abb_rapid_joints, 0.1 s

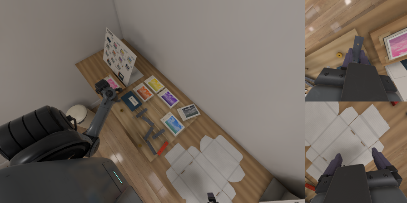R joints -42 3 13 136 -3 -78 31, 250 -356 131, 27 -20 -94, -56 -83 2, 94. L joints -14 4 33 106 59 -102 48, 226 514 76, 0 1 -100, 66 75 1, 23. Torso joints 577. Base. Head 47 66. Camera 200 44 867, 28 30 -91, 73 -68 0
T_ROB_R: MoveAbsJ [-42.1,2.6,12.7,136.1,-2.8,-78.0,30.8], vmax, fine, tool0;
T_ROB_R: g_MoveTo 94.0;
T_ROB_L: MoveAbsJ [-13.9,4.0,33.0,106.1,59.0,-102.0,48.5], vmax, fine, tool0;
T_ROB_L: g_MoveTo 23.0;
Set_torso [577.3];
Set_base [0.0,0.0,0.0];
Set_head [46.9,66.0];

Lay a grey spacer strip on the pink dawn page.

T_ROB_R: MoveAbsJ [-42.1,2.6,12.8,136.1,-2.8,-78.0,30.8], vmax, fine, tool0;
T_ROB_L: MoveAbsJ [-10.7,5.3,37.4,104.7,49.8,-102.1,31.7], vmax, fine, tool0;
T_ROB_L: g_MoveTo 14.3;
